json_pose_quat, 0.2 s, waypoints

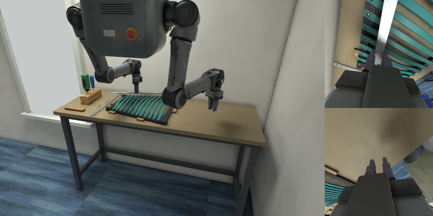R 301 -391 113, 0 0 -100, -61 -79 0, 23. L 521 194 85, 0 1 -100, -95 -30 0, 24. Base. Camera -865 -394 641, 87 24 -42, 27 -96 0
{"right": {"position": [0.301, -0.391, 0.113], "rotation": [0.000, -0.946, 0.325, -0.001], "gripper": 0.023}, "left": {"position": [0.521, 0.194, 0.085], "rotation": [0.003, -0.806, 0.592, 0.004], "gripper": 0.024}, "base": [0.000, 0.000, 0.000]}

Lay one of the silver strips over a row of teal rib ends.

{"right": {"position": [0.301, -0.392, 0.113], "rotation": [-0.002, -0.945, 0.327, -0.005]}, "left": {"position": [0.546, 0.166, 0.087], "rotation": [0.001, -0.768, 0.641, 0.002], "gripper": 0.000}}
